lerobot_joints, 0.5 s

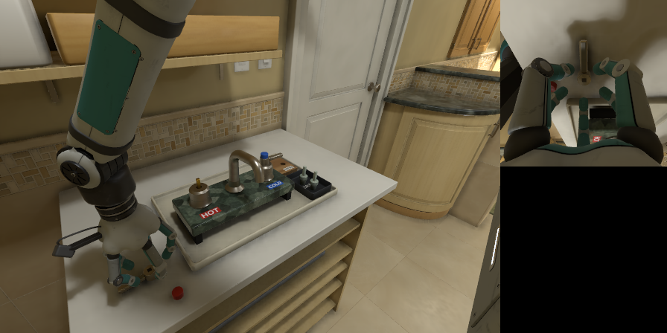R joints -28 63 81 -7 39 97, 589 257 43, -2 -10 -100, 44 -90 8, 58, tips 0 -37 147, 36 -12 147, 22 30 147, -22 30 147, -36 -11 147. Torso joints 861. Base. Camera 205 346 469, 61 -61 -51, -71 -71 0
{"j1.pos": -27.7, "j2.pos": 63.3, "j3.pos": 81.1, "j4.pos": -7.0, "j5.pos": 39.1, "j6.pos": 97.4, "grip.pos": 37, "thumb_x.pos": 0.0, "thumb_y.pos": -36.8, "thumb_z.pos": 146.6, "index_x.pos": 35.8, "index_y.pos": -11.7, "index_z.pos": 147.1, "middle_x.pos": 21.5, "middle_y.pos": 30.1, "middle_z.pos": 146.6, "ring_x.pos": -21.8, "ring_y.pos": 30.2, "ring_z.pos": 146.8, "little_x.pos": -35.6, "little_y.pos": -11.3, "little_z.pos": 147.2, "t1.pos": 860.6, "forward.pos": 0.0, "left.pos": 0.0, "turn_left.pos": 0.0}

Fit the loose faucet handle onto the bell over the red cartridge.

{"j1.pos": -27.7, "j2.pos": 64.6, "j3.pos": 80.3, "j4.pos": -6.9, "j5.pos": 38.5, "j6.pos": 97.4, "grip.pos": 32, "thumb_x.pos": 0.0, "thumb_y.pos": -32.3, "thumb_z.pos": 146.6, "index_x.pos": 30.8, "index_y.pos": -10.2, "index_z.pos": 147.1, "middle_x.pos": 19.0, "middle_y.pos": 26.6, "middle_z.pos": 146.6, "ring_x.pos": -19.3, "ring_y.pos": 26.2, "ring_z.pos": 146.8, "little_x.pos": -30.1, "little_y.pos": -9.8, "little_z.pos": 147.2, "t1.pos": 860.5, "forward.pos": 0.0, "left.pos": 0.0, "turn_left.pos": 0.0}
